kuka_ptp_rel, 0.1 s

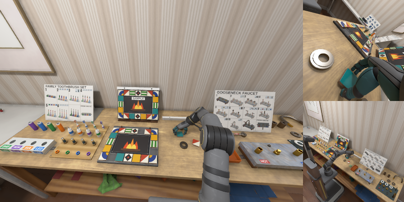R joints 10 42 -5 76 40 79 -122, 517 -8 16, 0 2 -100, -5 100 2, 51, tips 13 7 105, 18 72 106, 4 70 105. Torso joints 363. Base. Camera 29 164 615, 83 6 -55, 7 -100 0

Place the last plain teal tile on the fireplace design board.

PTP_REL {A1 -0.04, A2 0.03, A3 0.02, A4 0.01, A5 0.01, A6 -0.07, A7 0.02}
GRIP(40.4)
SET_middle({middle_x 0.0, middle_y -1.1, middle_z 0.0})
